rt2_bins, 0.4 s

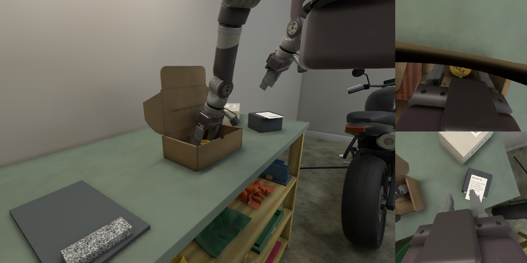R 364 -299 221, 52 -23 -83, -16 -97 17, 40. L 496 -48 23, 35 -1 -94, -5 -100 0, 70. Base. Camera 38 517 285, 62 -72 -30, -76 -65 -2

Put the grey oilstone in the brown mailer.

0 128 128 128 128 128 128 146 128 129 154 128 128 128 66 128 128 128
